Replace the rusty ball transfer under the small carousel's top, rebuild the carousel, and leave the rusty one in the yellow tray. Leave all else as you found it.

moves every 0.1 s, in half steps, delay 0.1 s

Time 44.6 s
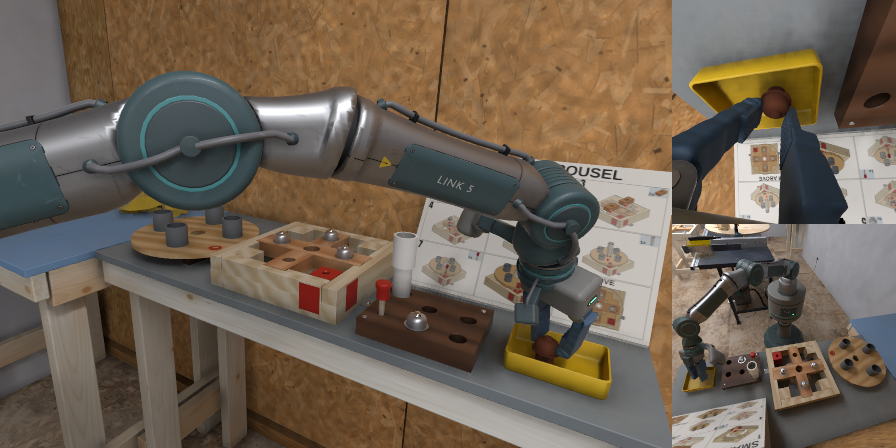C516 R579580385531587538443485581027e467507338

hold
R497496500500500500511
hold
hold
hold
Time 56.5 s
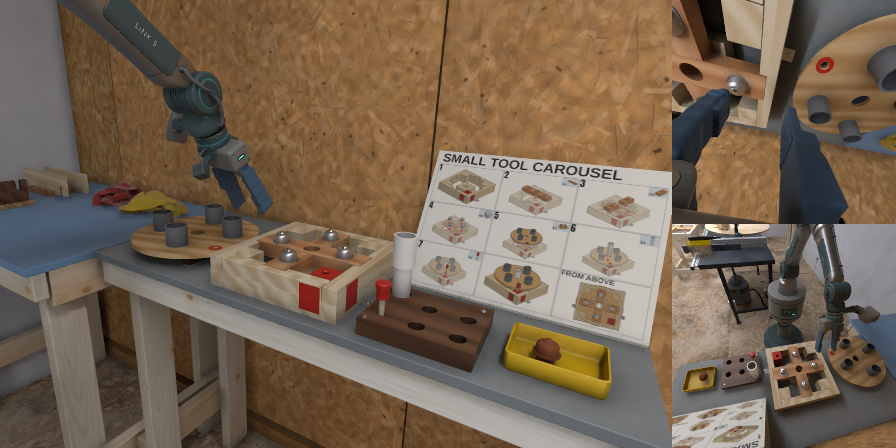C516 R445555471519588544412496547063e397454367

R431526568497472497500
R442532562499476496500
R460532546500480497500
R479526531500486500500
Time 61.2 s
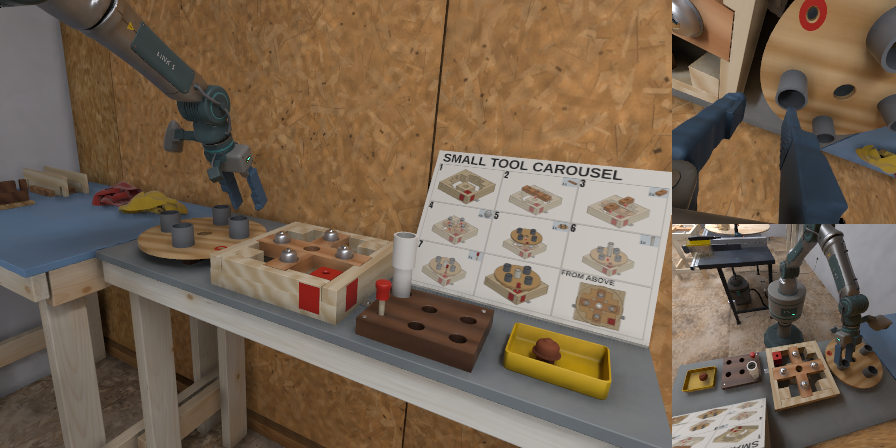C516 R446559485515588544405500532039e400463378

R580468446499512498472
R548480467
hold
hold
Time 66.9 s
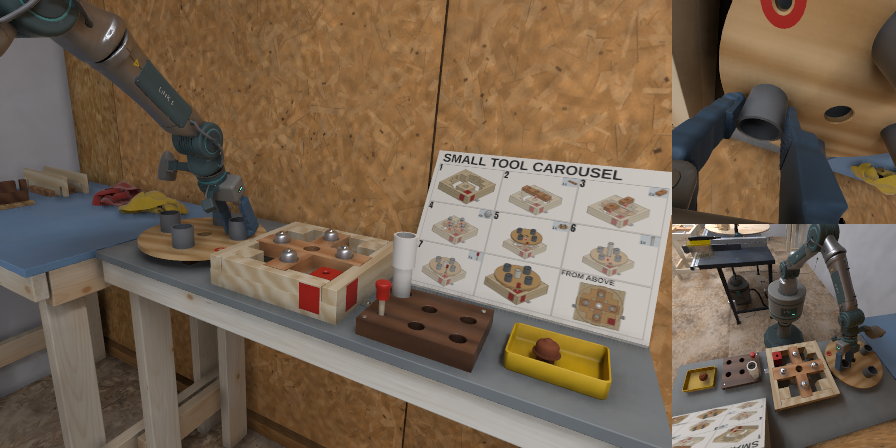C516 R438575491514588545404501528048e399469384

R520406483500508503500
R542400470503510503500
R559410458503510503500
R573426450501510502500
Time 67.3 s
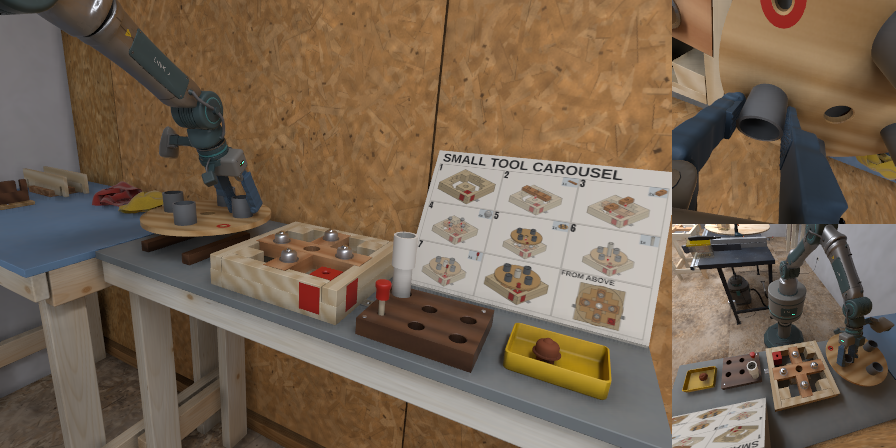C516 R442560488516588544405502532048e399463379

R582440445500510503500
R588454443501512502500
R592464439501512502500
R592476436500512500500
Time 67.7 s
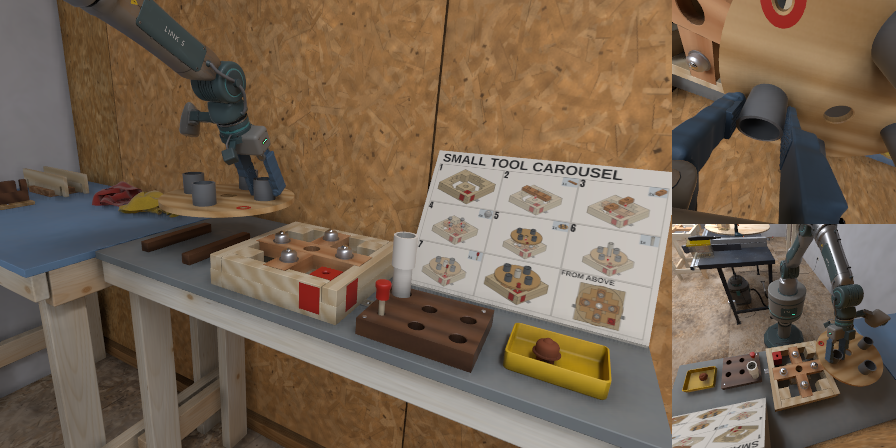C516 R460547476520588543408501540048e405458369

R594484435500512503500
R595490436500514503500
R594496437501512502500
R592504439500512500500
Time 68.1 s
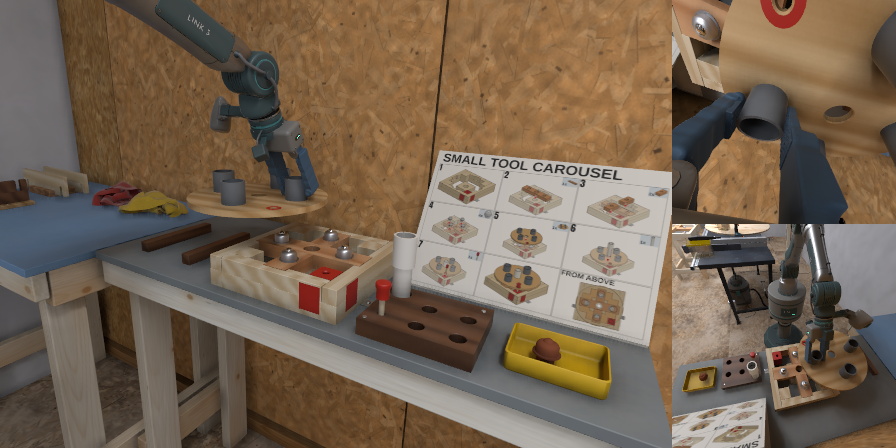C516 R477545465522589541411501546048e410457365

R591512437500510500500
R585522442501510502500
R574530448501510502500
R552532462
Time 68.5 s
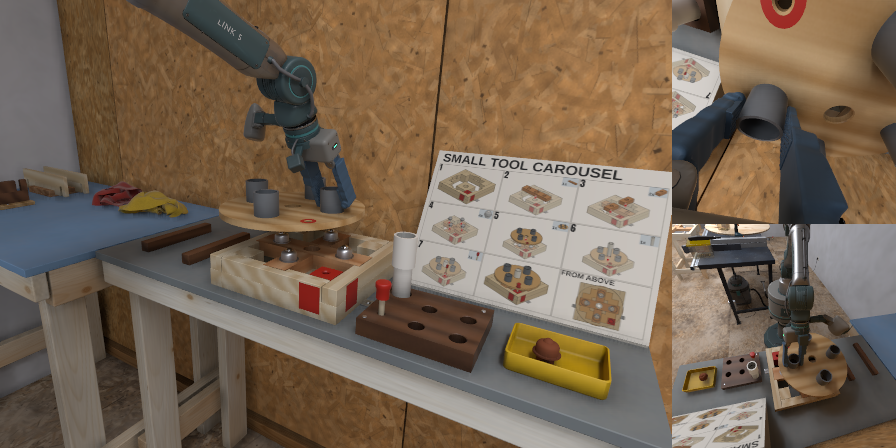C516 R498550451526588539415501553048e420460361

R531530474500504500500
R513520487
R502510496501502502500
hold
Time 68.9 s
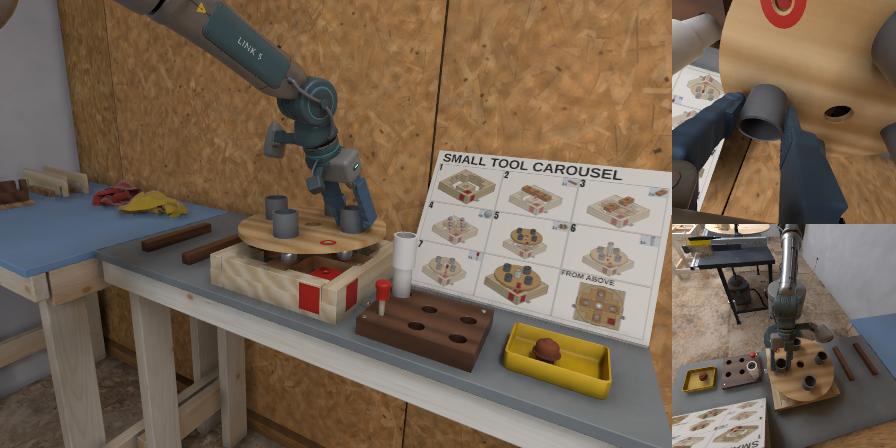C516 R505556447528588538417502556048e423462361

R494496499501500504500
hold
hold
hold
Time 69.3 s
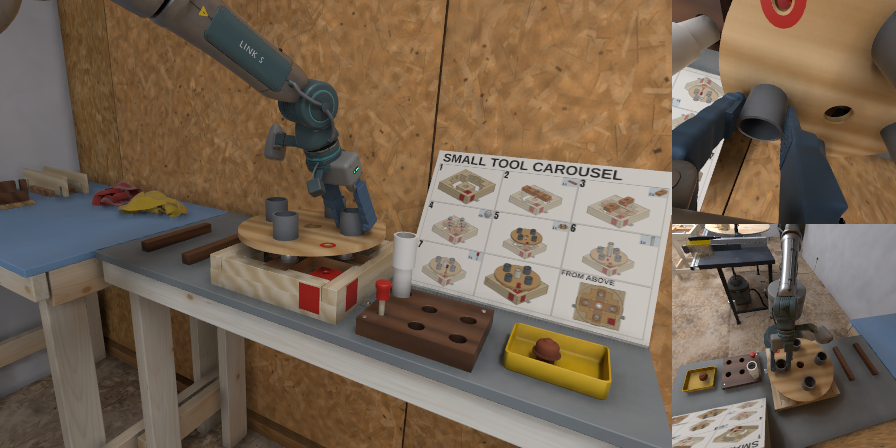C516 R505557447527589538417502556048e423463361

R496494498503500503500
hold
R496502498504502505500
R496510498504502505500
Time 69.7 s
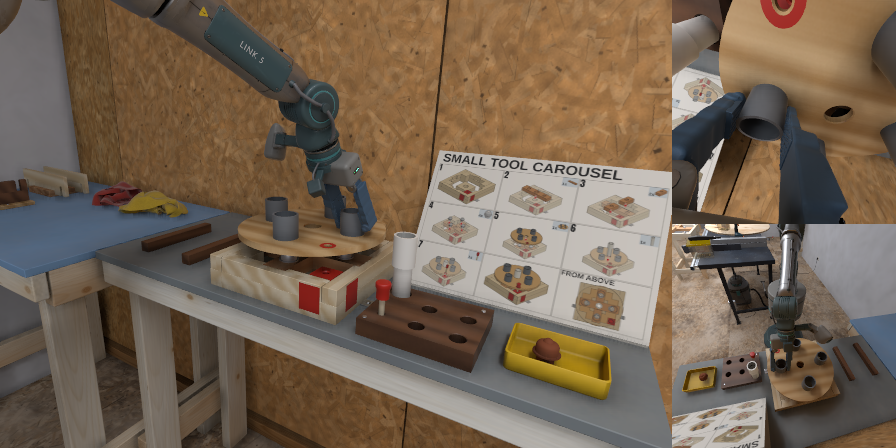C516 R505557447527588538417501556048e423463361

R496512498
R497506500
R496502498503500503500
R496502498
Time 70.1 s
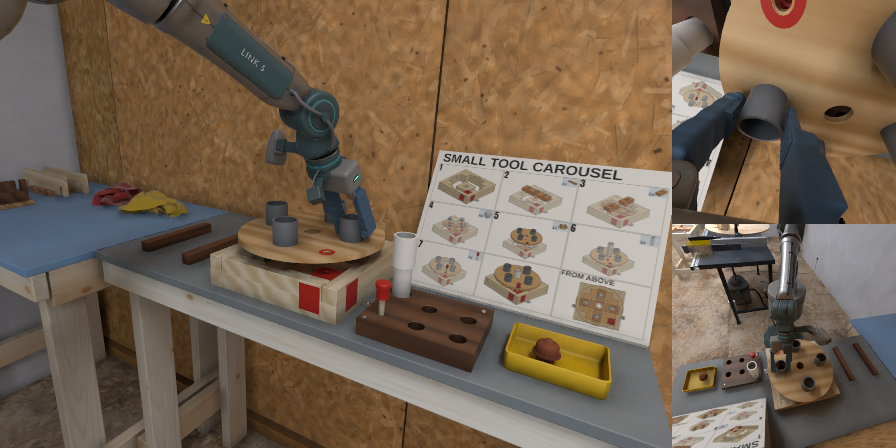C516 R505560447526588539417499556048e424463362

hold
hold
R497500500499500498511
hold
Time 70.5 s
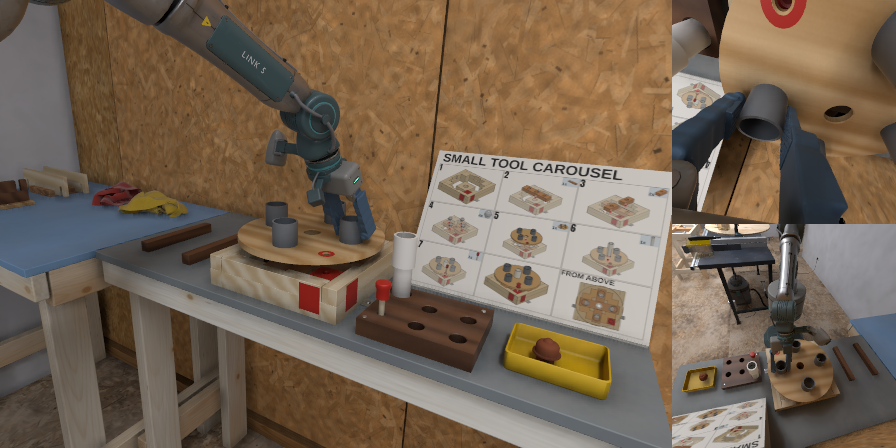C516 R505561447526588539417499556048e424464362

hold
hold
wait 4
R494498499
hold
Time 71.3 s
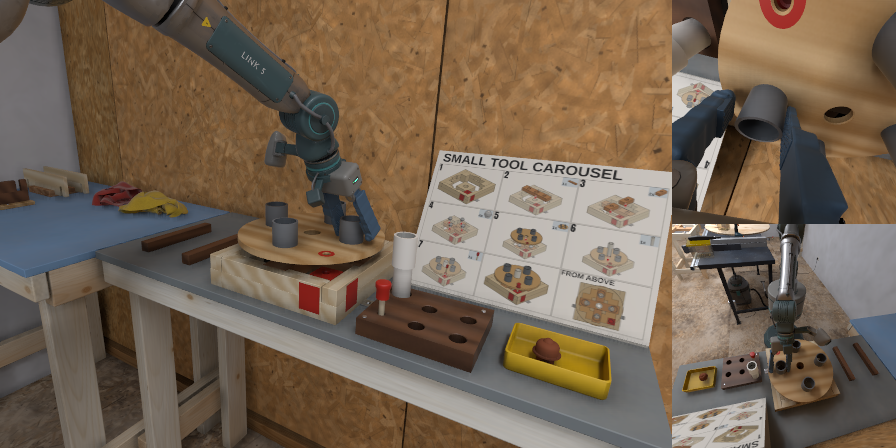C516 R504561447526588539417499556059e424464362

hold
hold
R497480500
R496462501
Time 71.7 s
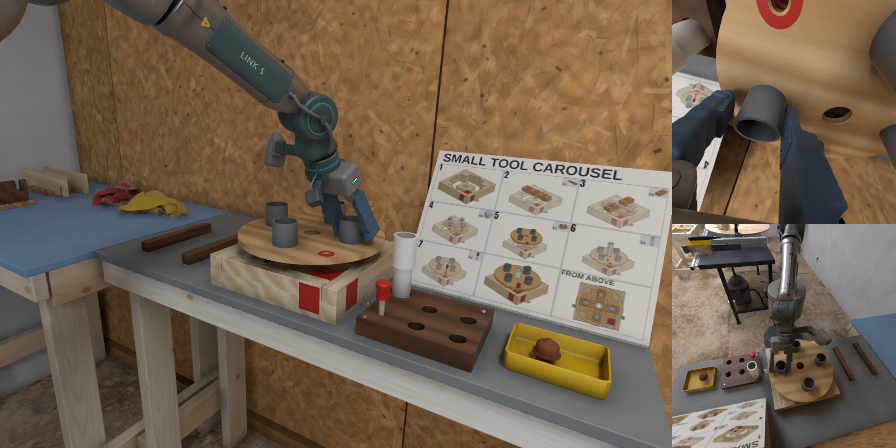C516 R504561447526588539417499556059e424464362

R496440501
R497434497500502500500
R510444481500508500500
R525460461500516500500
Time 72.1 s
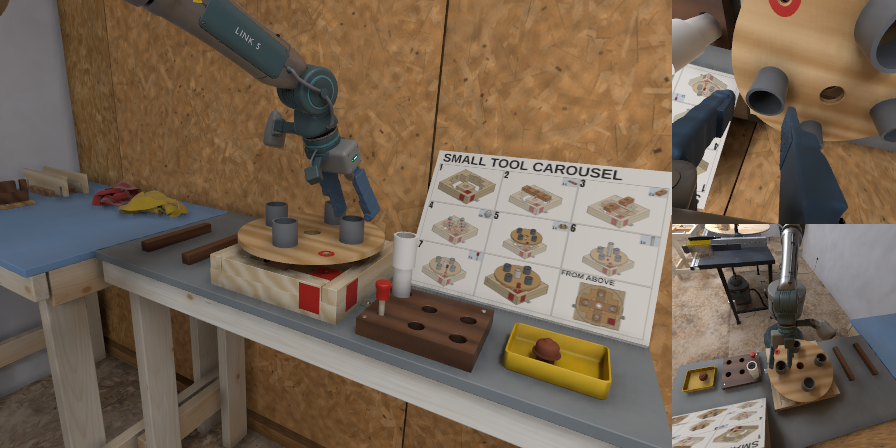C516 R504550447526588539418499557059e422461360

R542474439500526500500
R555484423500532500500
R561496417500534500500
R561506423500532500500
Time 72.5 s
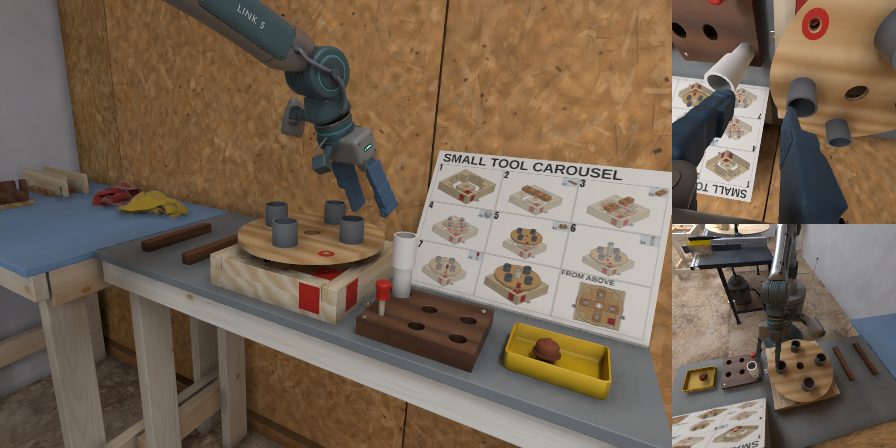C516 R513545434533588533430499572059e422458355

R548514442499526498500
R535516463499518498500
R519512482500510497500
R508506494
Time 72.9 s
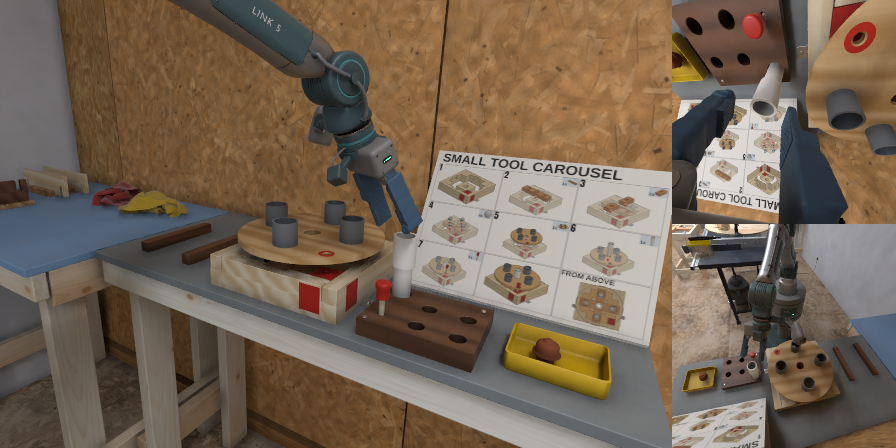C516 R523549423538588527443499582059e425459352

hold
R500498500
hold
hold
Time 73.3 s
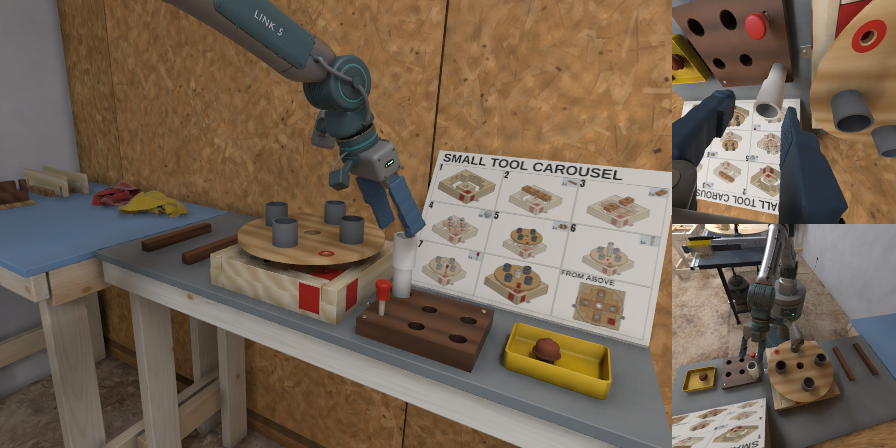C516 R524550423539588527444499583059e426459352

hold
R504512505497500500500
R511528509
R516544513
R519544513
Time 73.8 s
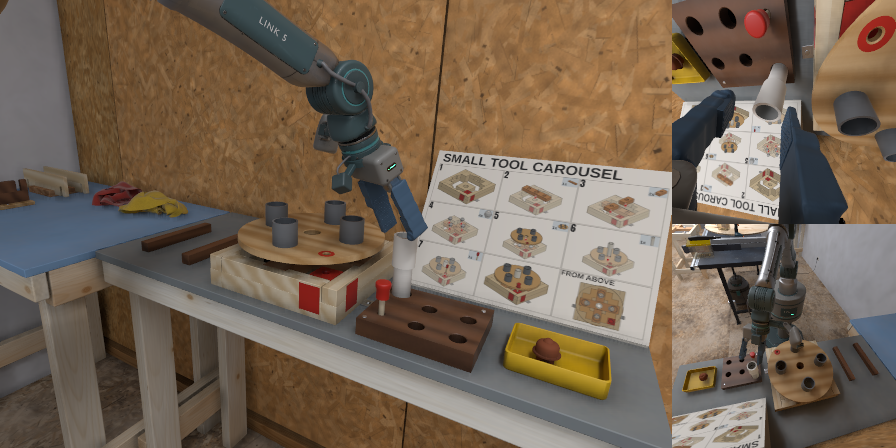C516 R526554424538589526444500583059e429463355

R517542512
R516536510
R511522507
R504512502
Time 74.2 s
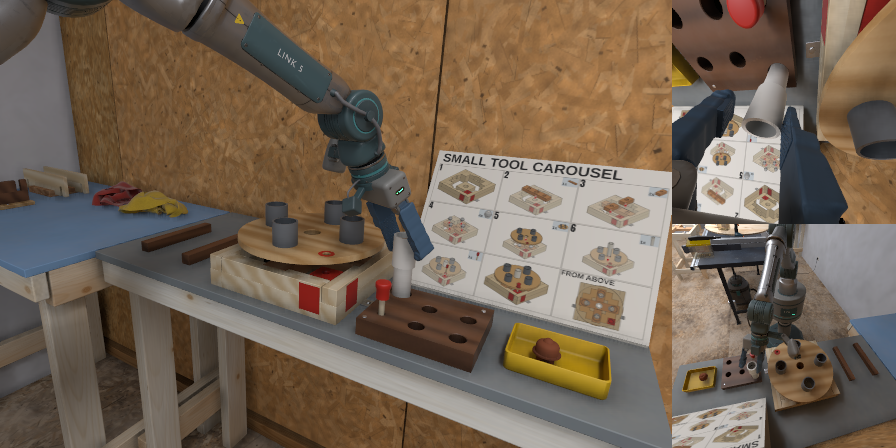C516 R529562426538589526444500583059e433468358

hold
R499498498
R499498498
R499498498500502500460
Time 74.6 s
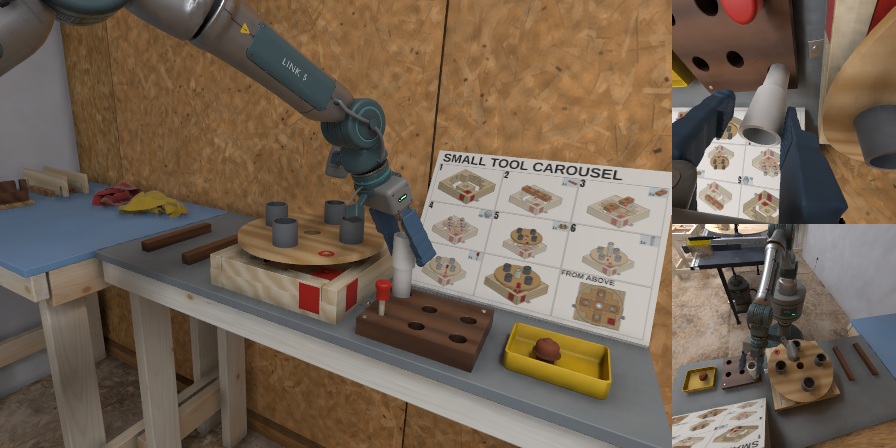C516 R530564427539588526444500583059e434469358

R497498500500502500460
R497496500500500500460
R497496500500498500460
R496496498500500500490
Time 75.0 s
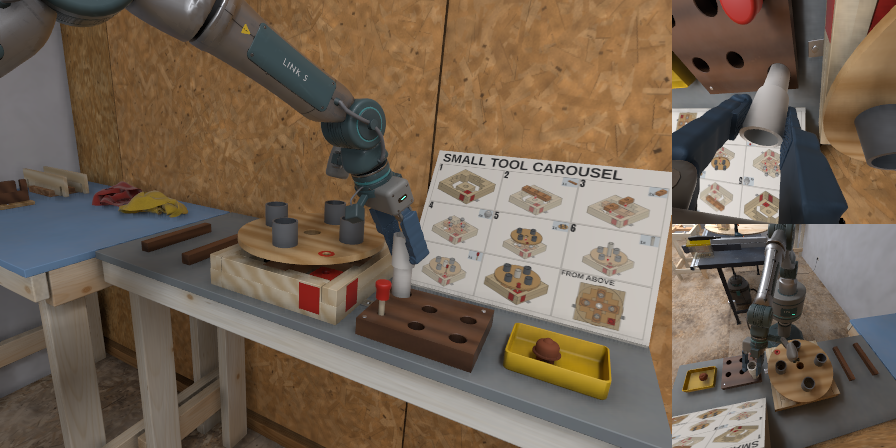C516 R530564427539589526444500583040e434469358

R497496500500500500490
R497496500500500500490
hold
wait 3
R497476500
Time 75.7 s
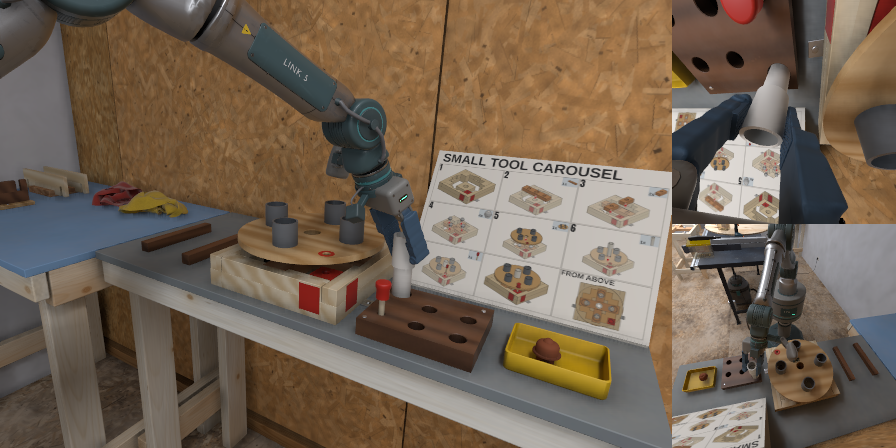C516 R530564427538589526444500583040e434469358

R497454500
R496428498
R494416499499498498500
R488398505499494498500
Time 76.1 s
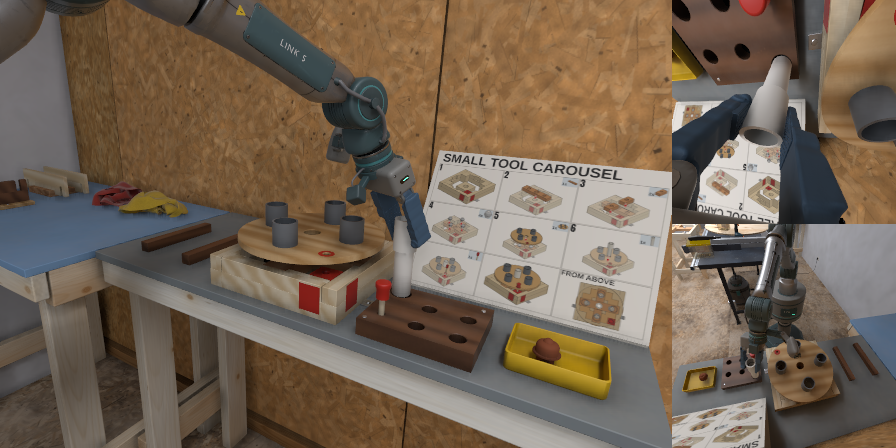C516 R530554427538589526444500583040e432467357

R480390514500490500500
R467388523500488500500
R453398531500488500500
R435414544500488500500
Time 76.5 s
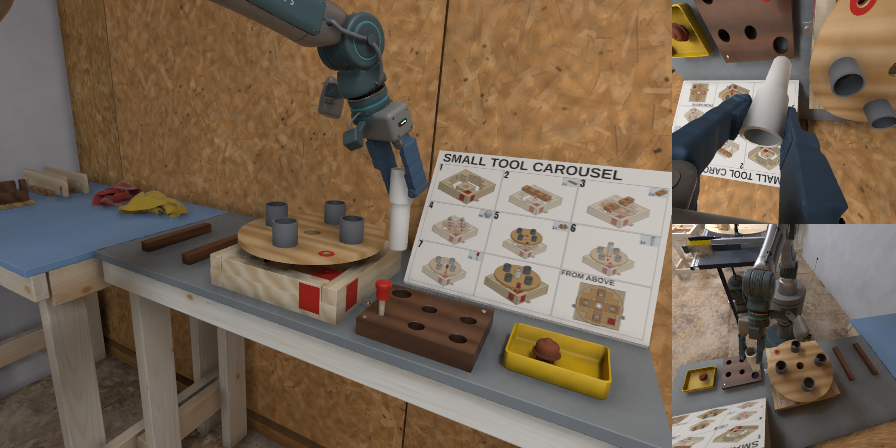C516 R526533430537588529438500578040e427461354

R421432553500488500500
R409456560500486500500
R404478562500486500500
R403500565500486500500
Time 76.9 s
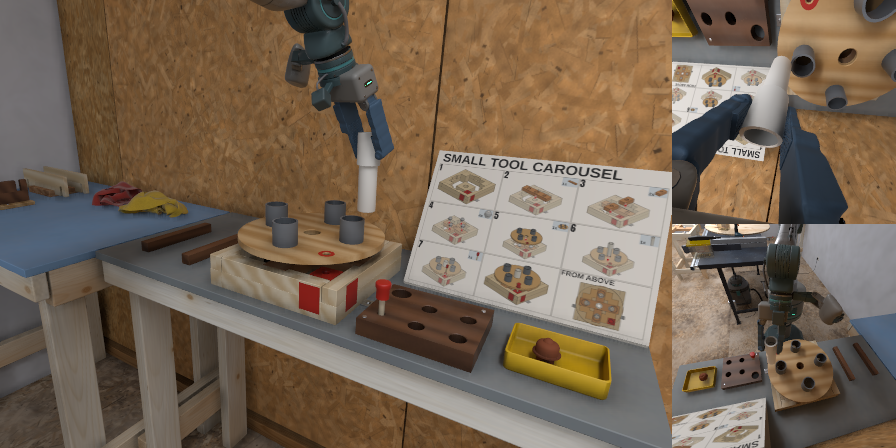C516 R510521441534588532431501573040e419457355

R405518564500488500500
R411538559501488502500
R422548550501488502500
R444552533501492502500
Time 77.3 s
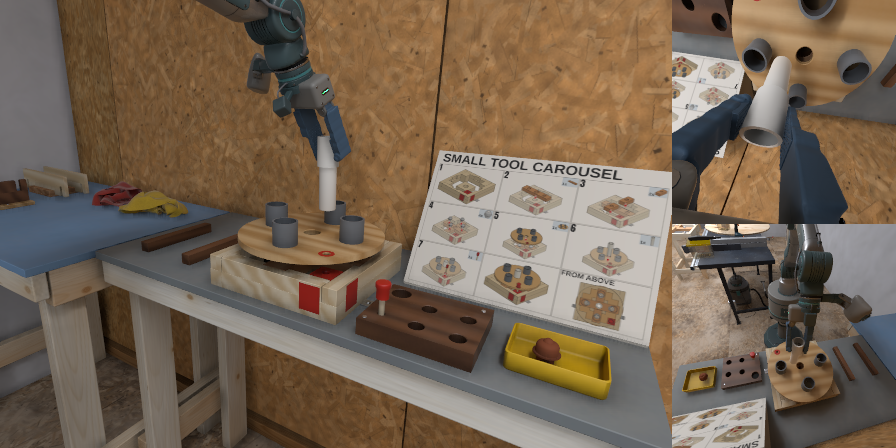C516 R491526454532588534425501566040e411454359

R467544520501494502500
R485530507
R494514499
R497504497
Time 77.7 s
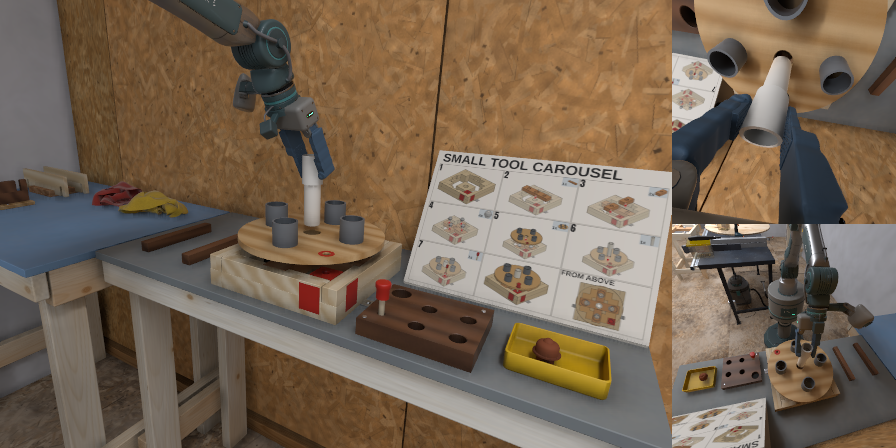C516 R486535458530588536423500564040e410455361

hold
hold
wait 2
R499506498
R499516498502500499500
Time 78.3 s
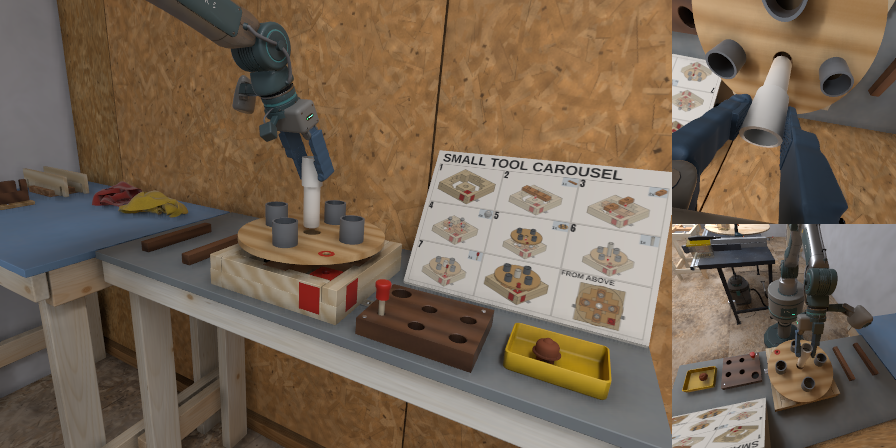C516 R485536458530588536423500564040e410455361

R499522498
R499520498
R500524497
R500532497
